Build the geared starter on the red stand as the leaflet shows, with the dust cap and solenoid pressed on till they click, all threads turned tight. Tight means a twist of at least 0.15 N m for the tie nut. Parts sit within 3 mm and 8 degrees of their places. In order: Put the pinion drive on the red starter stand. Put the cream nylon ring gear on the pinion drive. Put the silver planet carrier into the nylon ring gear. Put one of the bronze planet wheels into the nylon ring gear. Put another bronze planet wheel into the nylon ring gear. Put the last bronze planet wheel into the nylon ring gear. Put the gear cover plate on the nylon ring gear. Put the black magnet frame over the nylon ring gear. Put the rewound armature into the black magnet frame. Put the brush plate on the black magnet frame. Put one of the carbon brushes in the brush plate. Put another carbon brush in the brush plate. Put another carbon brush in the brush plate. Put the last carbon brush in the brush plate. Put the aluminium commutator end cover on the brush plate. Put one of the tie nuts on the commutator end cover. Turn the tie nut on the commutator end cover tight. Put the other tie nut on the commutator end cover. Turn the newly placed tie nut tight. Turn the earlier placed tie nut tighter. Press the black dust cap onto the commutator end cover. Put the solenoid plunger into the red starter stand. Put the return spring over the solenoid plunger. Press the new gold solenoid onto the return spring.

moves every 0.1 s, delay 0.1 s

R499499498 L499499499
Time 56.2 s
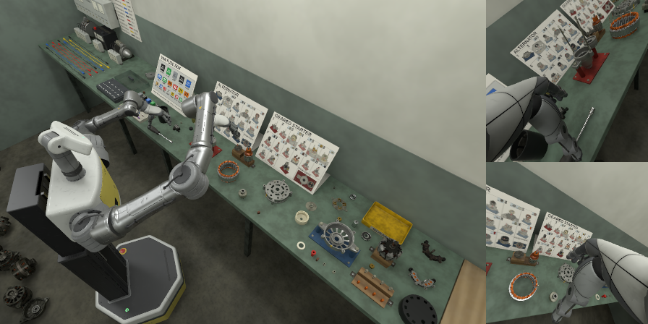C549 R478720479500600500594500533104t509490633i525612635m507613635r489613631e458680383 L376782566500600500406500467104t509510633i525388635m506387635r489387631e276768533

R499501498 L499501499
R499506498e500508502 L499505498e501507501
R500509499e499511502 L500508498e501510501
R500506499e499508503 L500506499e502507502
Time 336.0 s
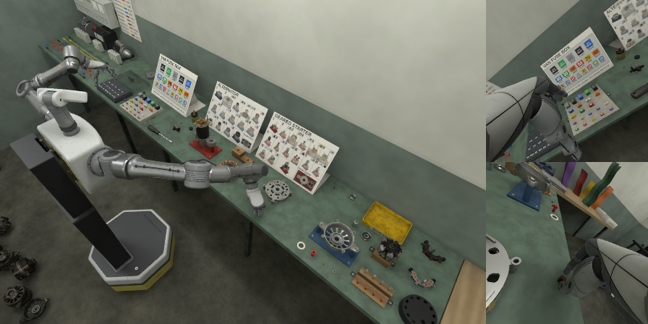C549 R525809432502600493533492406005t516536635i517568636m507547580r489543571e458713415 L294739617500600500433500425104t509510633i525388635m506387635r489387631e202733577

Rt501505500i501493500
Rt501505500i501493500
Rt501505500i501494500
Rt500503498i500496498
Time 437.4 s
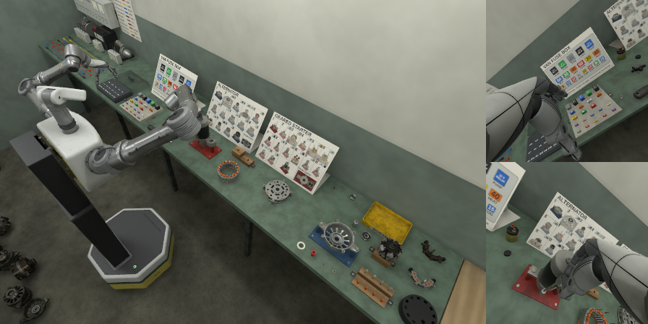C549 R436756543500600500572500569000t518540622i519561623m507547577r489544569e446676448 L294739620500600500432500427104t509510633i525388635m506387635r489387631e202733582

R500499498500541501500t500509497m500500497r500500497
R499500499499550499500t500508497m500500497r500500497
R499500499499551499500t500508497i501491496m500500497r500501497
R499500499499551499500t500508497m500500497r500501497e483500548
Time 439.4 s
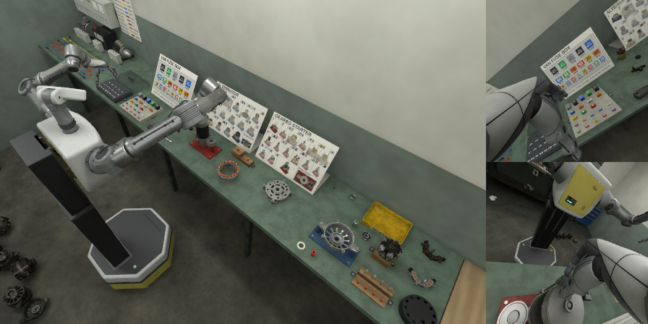C549 R436756544501600499402501481000t518540621i519560623m507549567r489546560e445687474 L294739620500600500432500427104t509510633i525388635m506387635r489387631e202733582

R501500498501552501500t500509497
R501500498501552501500t500509497e504488454
R501500498502552500500t500509497
R501500497502552500500t500509497e499490459
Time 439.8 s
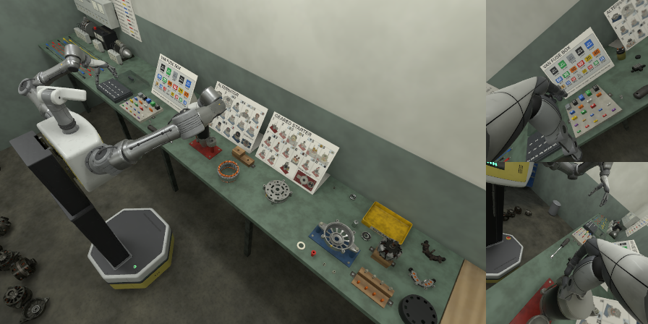C549 R436757544501600499423501564000t518540621i519560623m507549567r489546560e448680450 L294739620500600500432500427104t509510633i525388635m506387635r489387631e202733582

R501500497501551500500t500509498e498492466
R500501498501551500500t500509497e490479480
R500501498502548500500t500508497
R500500498502530500500t500509497
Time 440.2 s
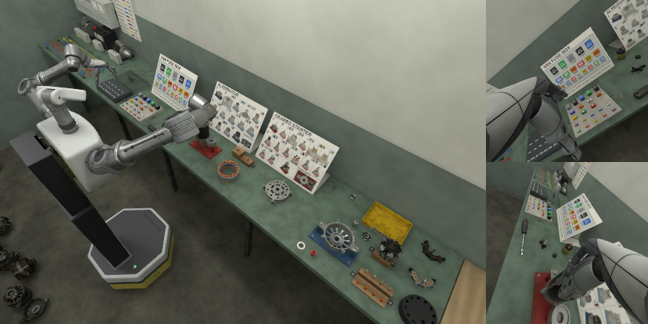C549 R436757544500600499480501598000t518540621i519560623m507549567r489546560e445674441 L294738620500600500432500427104t509510633i525388635m506387635r489387631e202733582

Rt500506498i501494497
Rt500502499i500498499
Rt500499500i500500499
R500500498i500501500
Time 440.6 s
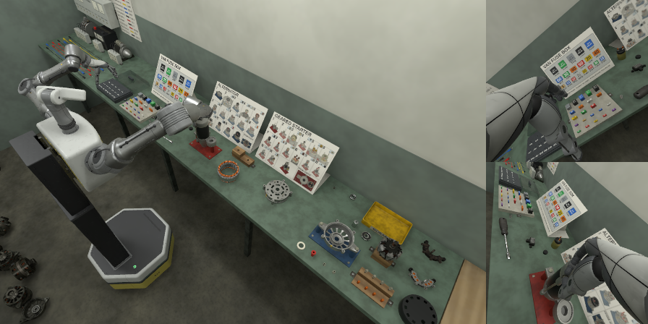C549 R436757544499600500497500600000t518539621i519561623m507549567r489546560e440666442 L294739620500600500432500427104t509510633i525388635m506387635r489387631e202732582

Rt500499500
Rt500499500i500501500
Rt500497500i500503500
Rt499496500i499504500
Ri499504500m500500501r500499501
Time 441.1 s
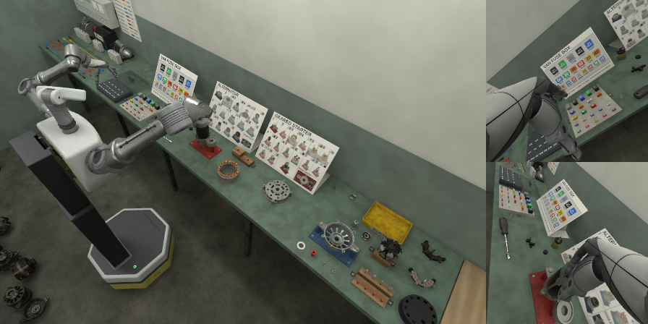C549 R436757544500600500497500600004t517536621i519564623m507549567r489546560e439666442 L294739620500600500432500427104t509510633i525388635m506387635r489387631e202733582

Rm500499506r500498505
Rt500499501m500498508r500497507
Ri500501501m499498508r500498507
Rm499500506r500500505
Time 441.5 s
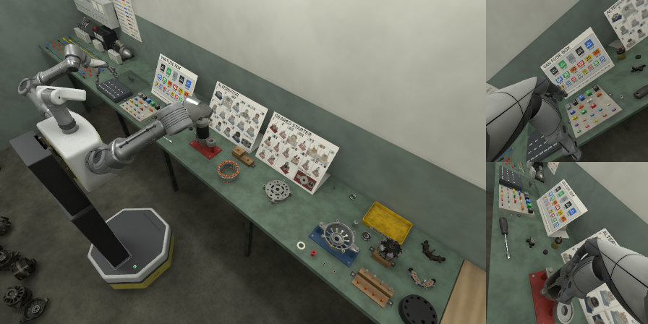C549 R436757544500600500497500600007t517534622i518567623m507547573r489544565e439666442 L294739620500600500432500427104t509510633i525388635m506387635r489387631e202733582

Rr500500504
Rm500500502
Rm500500502
hold
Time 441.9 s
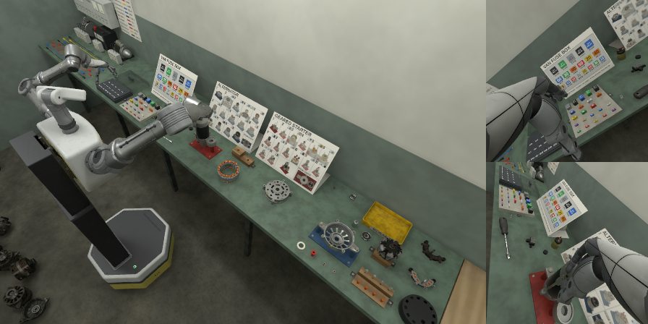C549 R436757544500600500497500600008t517533622i518568624m507546579r489543571e439666442 L294739620500600500432500427104t509510633i525388635m506387635r489387631e202733582

hold
R500499499
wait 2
R499499498500493500500
R499499498500482500500
R501500498500467500500
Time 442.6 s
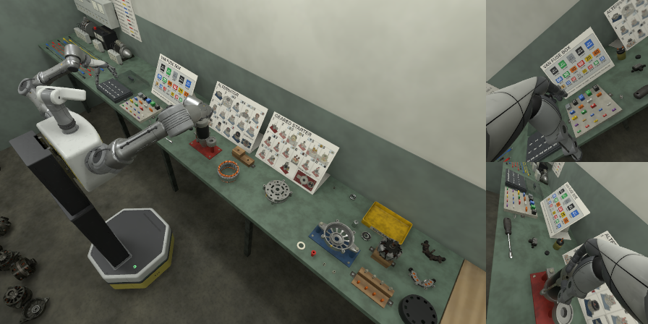C549 R436756544500600500484500599008t517533622i518568624m507547580r489543571e443671441 L294739620500600500432500427104t509510633i525388635m506387635r489387631e202733582

R501500498500454500500
R501500499500448501500
R500500500500447501500
R498499500500447501500
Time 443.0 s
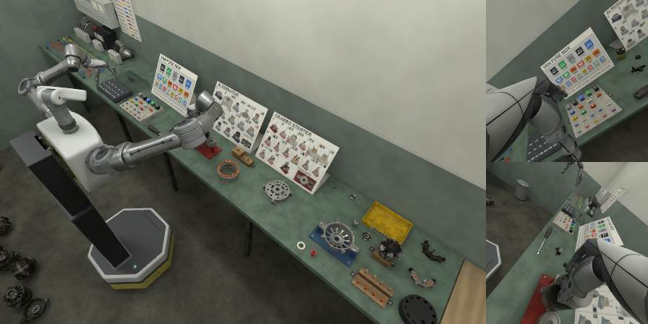C549 R437757544501600500428501570008t517533622i518568624m507547580r489543571e450685444 L294739620500600500432500427104t509510633i525388635m506387635r489387631e202733582

R497499499500447501500
R498500499499447501500e493512553
R499500499499447500500
R499499499499447499500
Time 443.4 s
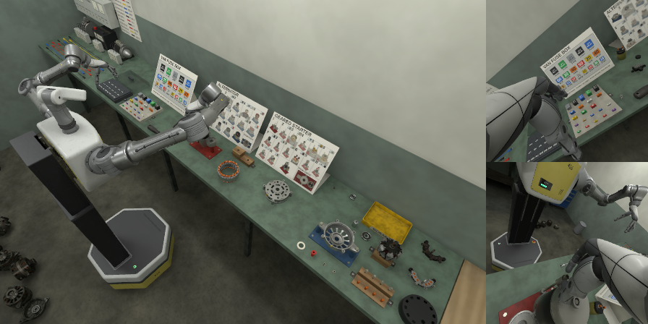C549 R436756544500600502401500487008t517533622i518568624m507547580r489543571e450694467 L294739620500600500432500427104t509510633i525388635m506387635r489387631e202733582

R498500499499447499500
R498499499498447499500
R499499498498447499500e478491537
R499499498499447499500e474478530
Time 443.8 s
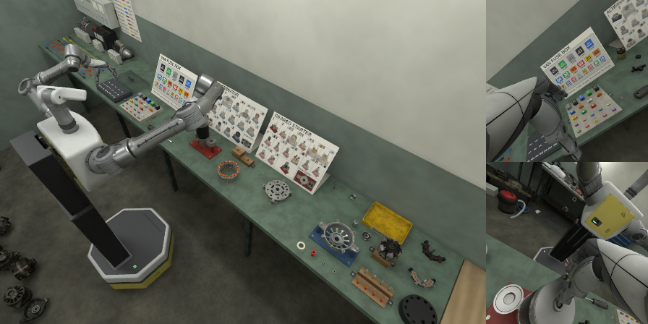C549 R436757544499600501433500426008t517533622i518568624m507547580r489543571e445695481 L294739620500600500432500427104t509510633i525388635m506387635r489387631e202733582

R499498498500446498500e473470523
R499498498499447498500
R499498498499447499500e479471508
R501499498500447499500e482469500
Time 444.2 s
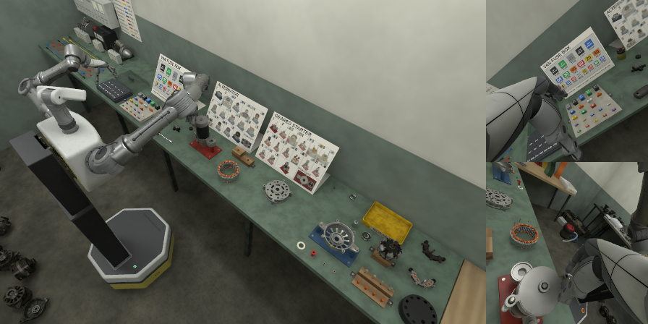C549 R435757544499600501507501400008t517533622i518568624m507547580r489543571e436684489 L294739620500600500432500427104t509510633i525388635m506387635r489387631e202733582

R501498497500446499500
R500498497500447499500
R500499498500447499500
R500499498501447499500
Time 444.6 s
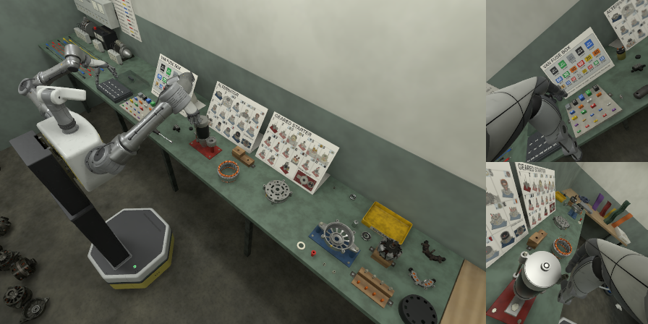C549 R436757543499600500583500444008t517533622i518568624m507547580r489543571e433672481 L294739620500600500432500427104t509510633i525388635m506387635r489387631e202732582

R500499498501447499500
R500498498501447500500
R500499498501447500500
R501499498501447500500
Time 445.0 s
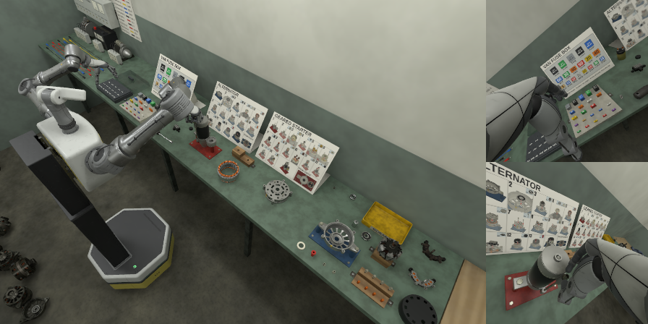C549 R436757543500600500599501512008t517533622i518568624m507547580r489543571e437670469 L294739620500600500432500427104t509510633i525388635m506387635r489387631e202733582

R501499498501451500500e517511454
R500499498501469500500
hold
hold
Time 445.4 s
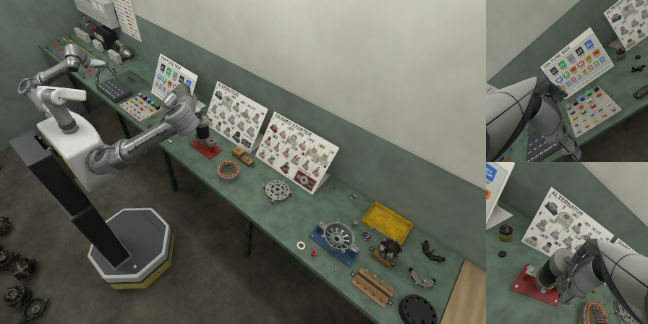C549 R436757543500600499577500564008t517533622i518568624m507547580r489543571e444673451 L294738620500600500432500427104t509510633i525388635m506387635r489387631e202733582

R500499500501500500500
hold
hold
R500500497
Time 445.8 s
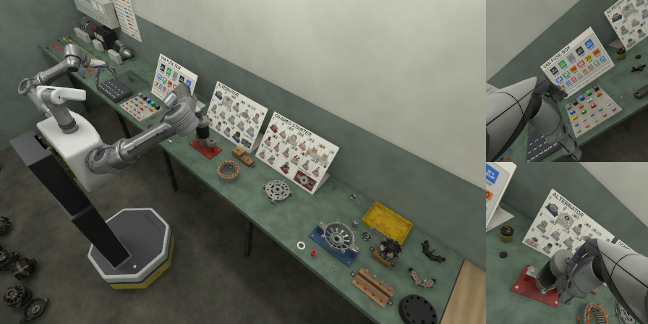C549 R436756544501600500577500564008t517533622i518568624m507547580r489543571e444673450 L294739620500600500432500427104t509510633i525388635m506387635r489387631e202733582

R500500498t500502500i500498500
R500500499t501505500i501494500
hold
Rt501505500i501494499
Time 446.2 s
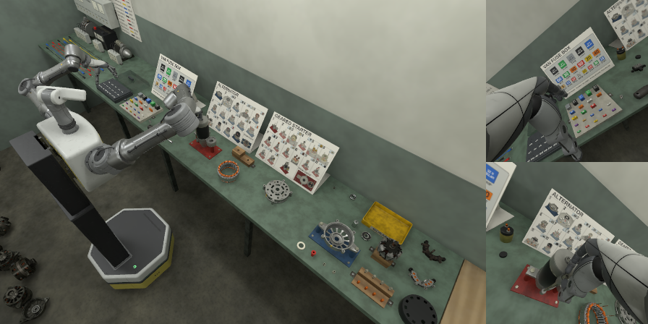C549 R436757543500600500577500564003t517537622i519565624m507547580r489543571e444673450 L294739620500600500432500427104t509510633i525388635m506387635r489387631e202733582

Rt501505500i500494500
Rt500501500i500499500
Rt500504498i500496497m500500499r500500499
Rt500507497i501492495m500500497r500500497
R500500498500504500500t501509496i502490494m500500496
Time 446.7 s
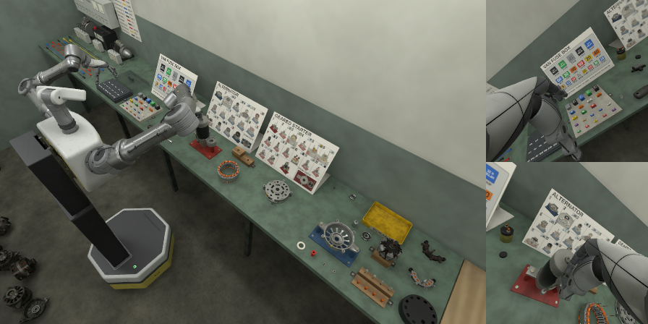C549 R436757543500600500577500564000t518539622i519562624m507547579r489543571e444673450 L294739620500600500432500427104t509510633i525388635m506387635r489387631e202733582

R500500498500523501500t501509496i502491495r500500497
R500500499500543501500t501509497i502490495m500500497r500500497e485490543
R499500499499552500500t500509498m500500497r500500497
R499499499499554499500t500509498m500500497r500500497
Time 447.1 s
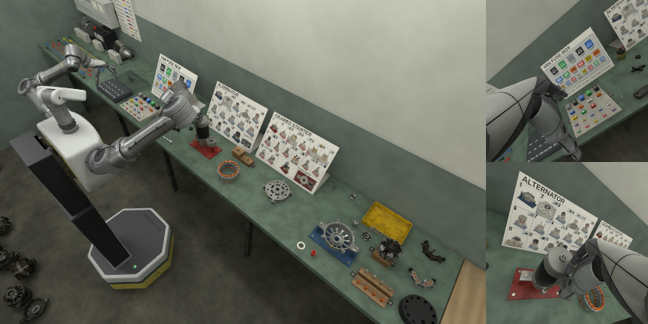C549 R436757543499600501597501525000t518540622i519562623m507547575r489543566e441671459 L294739620500600500432500427104t509510633i525388635m506387635r489387631e202733582

R499500499499555499500t500509497m500500497r500501497e482504549
R500500499499555500500t500509496m500500497r500501497
R500500499499555500500t500509496m500500497r500501497
R500500499500554500500t500508497m500501497r500501498
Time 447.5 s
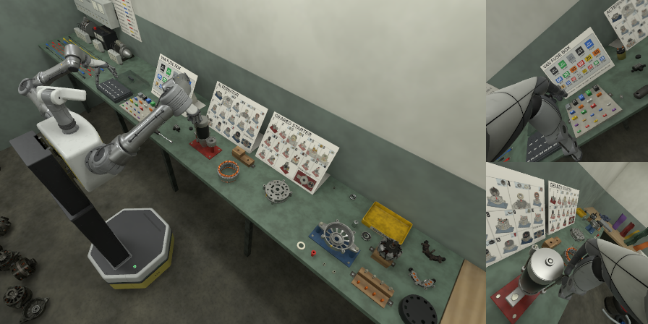C549 R436757543499600500584501445000t518540622i519561623m507547571r489544563e434672479 L294739620500600500432500427104t509510633i525388635m506387635r489387631e202733582

R500501498500554500500t500508498i501491496e497519525
R500501498499554500500t500508498m500501498r500502499
R500501499499555500500t500508497m500501499
R500501499500555501500t500508497
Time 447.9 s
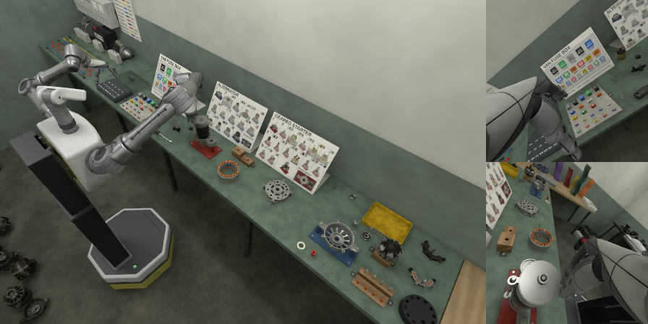C549 R436756544501600500506500400000t518541622i519561623m507548568r489546560e434682489 L294739620500600500432500427104t509510633i525388635m506387635r489387631e202733582

R500501499500554501500t500508497e513520496
R501501499500554500500t500508497
R500501498501554500500t500508497
R501501498501555501500t500508497e518507472
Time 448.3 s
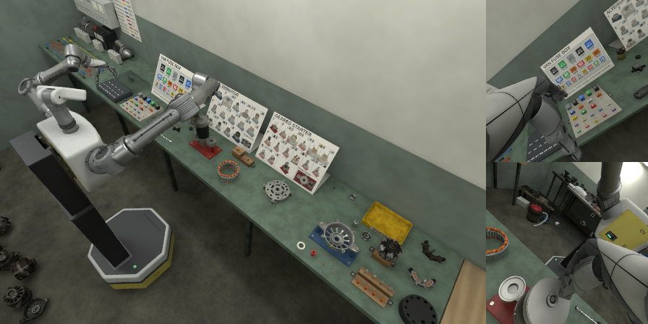C549 R436757544501600500439500421000t518541621i519561623m507549568r489547560e439687487 L294739620500600500432500427104t509510633i525388635m506387635r489387631e202733582

R501501498501555501500t500508497
R501501499501555501500t500509497
R501501498501555501500t500509497
R501501498501555501500t500509497e510490451
